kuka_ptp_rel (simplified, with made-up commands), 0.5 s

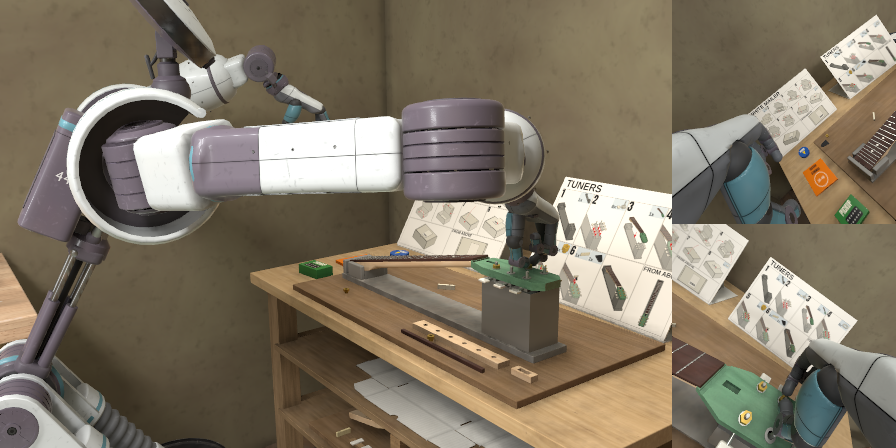R joints 127 55 -106 110 64 -55 53, 766 -202 169, -1 0 -100, 97 23 -1, 0, tips 25 44 133, 27 71 136, 9 54 83. L joints 116 97 -68 121 85 -73 26, 562 517 351, 0 0 -100, -100 0 0, 42, tips 22 -16 147, 21 -101 148, 9 -55 93. Torso joints 424. Base. Camera -19 -1274 566, 33 92 -23, 94 -35 -4

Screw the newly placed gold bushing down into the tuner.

R: PTP_REL {A1 -1.34, A2 -10.25, A3 1.31, A4 -1.40, A5 -4.64, A6 -33.34, A7 50.43}
R: SET_middle({middle_x 0.0, middle_y 1.0, middle_z -2.7})
L: PTP_REL {A1 -0.11, A2 -0.04, A3 -0.13, A4 -0.02, A5 -0.09, A6 0.11, A7 0.02}
SET_torso({t1 1.0})
